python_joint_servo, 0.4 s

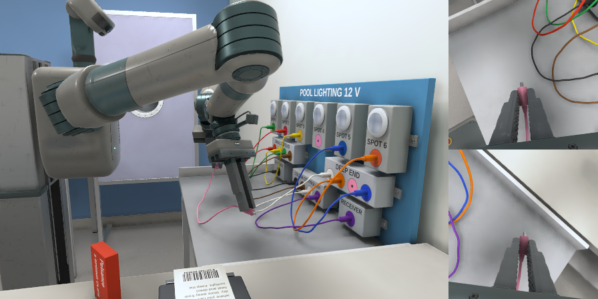R joints 111 41 -118 138 -98 97 -31, 461 -302 120, 17 -45 -88, -83 -54 12, 14. L joints 106 14 -108 126 -88 99 -4, 468 116 128, 20 44 -87, 92 -38 2, 14. Torso joints 644. Base. Camera 259 -982 388, 21 96 -18, 98 -21 0
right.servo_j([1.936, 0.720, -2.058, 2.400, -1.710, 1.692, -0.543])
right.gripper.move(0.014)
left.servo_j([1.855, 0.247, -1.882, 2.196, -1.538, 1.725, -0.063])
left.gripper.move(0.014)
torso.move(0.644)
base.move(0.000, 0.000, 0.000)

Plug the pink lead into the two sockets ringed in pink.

right.servo_j([2.005, 0.762, -2.032, 2.316, -1.803, 1.599, -0.947])
right.gripper.move(0.000)
left.servo_j([1.910, 0.210, -1.827, 2.076, -1.653, 1.683, -0.495])
left.gripper.move(0.000)
